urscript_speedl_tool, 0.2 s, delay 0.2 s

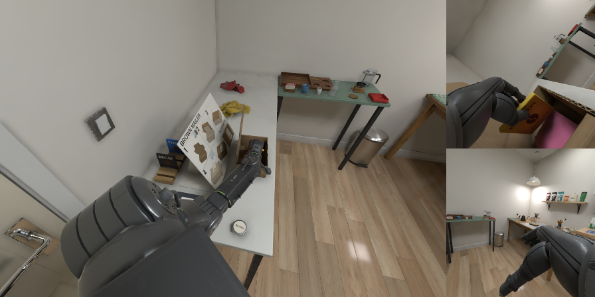R 488 430 -116, -1 72 69, 87 -34 37, 81, tips 13 -10 103, 18 89 104, 3 90 105, -10 90 102, -24 88 86. L 163 603 649, 4 74 67, -35 64 -68, 3, tips 12 -28 105, 20 -45 105, 2 -43 105, -10 -41 101, -23 -42 92. Base. Head 52 43. Camera 695, 0 68 73, 100 0 0

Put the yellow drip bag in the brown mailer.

speedl(in_tool([0.000, 0.000, 0.000, 0.00, 0.00, 0.00]), a=5) # right
rq_move(0) # right
set_thumb([0.000, 0.000, 0.000]) # right
set_index([0.000, 0.000, 0.000]) # right
set_middle([0.000, 0.000, 0.000]) # right
set_ring([0.000, 0.000, 0.000]) # right
set_little([0.000, 0.000, 0.000]) # right
speedl(in_tool([0.015, 0.039, 0.014, -0.44, 0.16, -0.02]), a=5) # left
rq_move(234) # left
set_thumb([0.003, 0.024, 0.006]) # left
set_index([0.002, -0.017, 0.003]) # left
set_middle([-0.003, -0.010, 0.003]) # left
set_ring([0.001, -0.007, 0.002]) # left
set_little([0.000, -0.013, 0.000]) # left
set_base([0.000, 0.000, 0.00])
set_head([0.00, 0.00])
